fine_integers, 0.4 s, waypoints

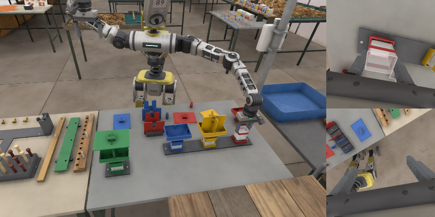R 301 -300 1317, 0 0 -100, 0 -100 0, 110. L 456 573 893, 1 0 -100, 28 -96 0, 55. Base. Camera 1296 199 1651, -79 -8 -61, -12 99 3
30110,-29982,131682,31415,-21,24,11000,45648,57252,89327,31066,4402,72,5538,0,0,0

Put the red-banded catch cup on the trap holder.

30080,-30061,131685,31408,-20,26,11000,45648,57252,87527,31097,4520,34,5365,-55,0,0
